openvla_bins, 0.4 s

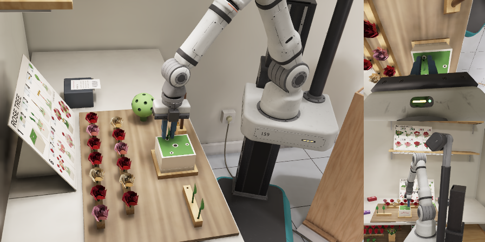R -45 43 1258, -12 84 54, 96 -3 26, 16. Base. Camera 870, 8 -82 -57

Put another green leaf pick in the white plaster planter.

136 140 99 128 128 127 65 128 128 128
